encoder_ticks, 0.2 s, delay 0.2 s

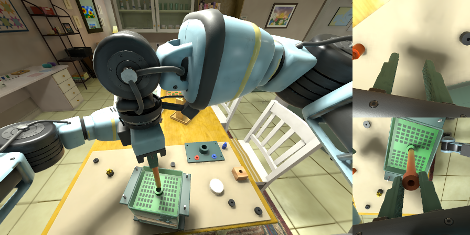R joints 132 8 -83 106 -68 93 -6, 338 36 369, 0 0 -100, -97 -26 0, 23. L joints 106 15 -103 72 -90 75 12, 564 81 107, 0 0 -100, -71 -71 0, 36. Torso joints 451. Base. Camera 173 -7 618, 78 -7 -62, -9 -100 0
3548,2143,1098,3252,1276,3110,1984,23,3258,2223,880,2863,1023,2906,2180,36,451,0,0,2048

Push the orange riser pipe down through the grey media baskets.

3533,2141,1087,3262,1259,3096,1986,0,3258,2223,880,2862,1023,2906,2179,36,451,0,0,2048
